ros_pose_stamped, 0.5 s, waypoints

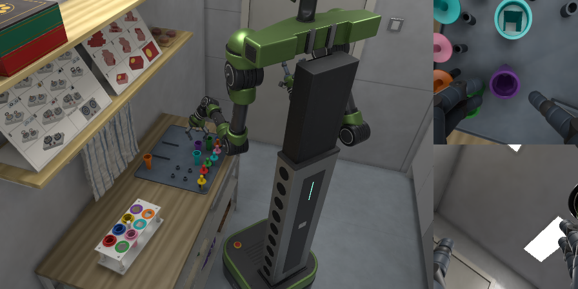R 304 -222 1351, 20 -1 98, -98 1 20, 126, tips 0 -75 146, 12 74 147, -12 74 147. L 498 212 890, 0 -1 -100, 52 85 -1, 57, tips 0 37 145, 12 -36 147, -12 -36 146. Base. Camera -906 925 2122, 67 -40 -63, -51 -86 1
right_pose: {position: {x: 0.3038, y: -0.2223, z: 1.3513}, orientation: {x: 0.072, y: 0.067, z: 0.701, w: 0.707}}
right_gripper: {position: 0.1261}
right_thumb: {thumb_x: 0.0000, thumb_y: -0.0749, thumb_z: 0.1456}
right_index: {index_x: 0.0115, index_y: 0.0737, index_z: 0.1467}
right_middle: {middle_x: -0.0115, middle_y: 0.0737, middle_z: 0.1467}
left_pose: {position: {x: 0.4978, y: 0.2117, z: 0.8902}, orientation: {x: -0.270, y: -0.963, z: 0.004, w: 0.001}}
left_gripper: {position: 0.0566}
left_thumb: {thumb_x: 0.0000, thumb_y: 0.0373, thumb_z: 0.1452}
left_index: {index_x: 0.0115, index_y: -0.0365, index_z: 0.1468}
left_middle: {middle_x: -0.0115, middle_y: -0.0363, middle_z: 0.1463}
base: {forward: 0.0000, left: 0.0000, turn_left: 0.000}

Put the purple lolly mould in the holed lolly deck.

right_pose: {position: {x: 0.3039, y: -0.2222, z: 1.3513}, orientation: {x: 0.071, y: 0.067, z: 0.701, w: 0.707}}
right_thumb: {thumb_x: 0.0000, thumb_y: -0.0748, thumb_z: 0.1456}
right_index: {index_x: 0.0115, index_y: 0.0736, index_z: 0.1468}
right_middle: {middle_x: -0.0115, middle_y: 0.0736, middle_z: 0.1468}
left_pose: {position: {x: 0.4970, y: 0.2118, z: 0.8609}, orientation: {x: -0.273, y: -0.962, z: 0.001, w: 0.000}}
left_gripper: {position: 0.0529}
left_thumb: {thumb_x: 0.0000, thumb_y: 0.0359, thumb_z: 0.1462}
left_index: {index_x: 0.0115, index_y: -0.0345, index_z: 0.1467}
left_middle: {middle_x: -0.0115, middle_y: -0.0346, middle_z: 0.1462}
base: {forward: 0.0001, left: -0.0001, turn_left: 0.000}
